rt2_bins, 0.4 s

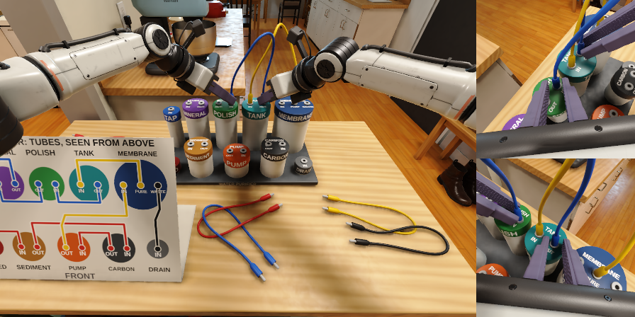R 741 -82 194, 66 37 -65, 50 -86 1, 24. L 746 31 194, 46 -55 -70, -76 -64 0, 25. Base. Head 0 43. Camera 153 0 506, 73 0 -68, 0 -100 0

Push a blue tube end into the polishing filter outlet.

0 97 119 136 123 138 127 206 100 147 147 128 128 121 206 128 128 128 128 128
